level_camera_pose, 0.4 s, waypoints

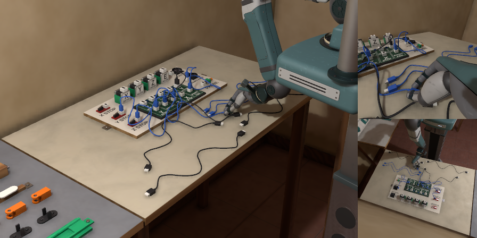R 160 854 1586, -66 75 2, 3 0 100, 1, tips 17 34 124, 16 56 125, 6 44 68. Base. Camera 867, 0 49 87, 100 1 0
R540714647434575502503500600001t500500500i500500500m500500500 B500500500

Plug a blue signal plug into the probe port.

R540714647448585497491498600000t499513496i502489496m500500495
